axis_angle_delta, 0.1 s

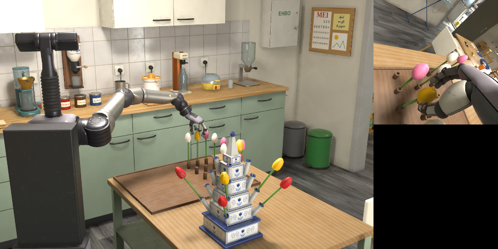R 494 -572 186, 11 -4 -99, -37 -93 0, 40, tips 13 13 105, 20 65 105, 5 65 105, -8 34 55. Base. Camera -1532 -477 833, 96 -2 -28, -2 -100 -1

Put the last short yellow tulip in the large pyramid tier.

position: 0.0 0.1 -1.3; gripper: 3.1; thumb: 0.0 0.4 0.0; index: 0.0 -0.5 0.0; middle: 0.0 -0.5 0.0; ring: 0.0 0.0 0.0
base: 0.0 0.0 0.0
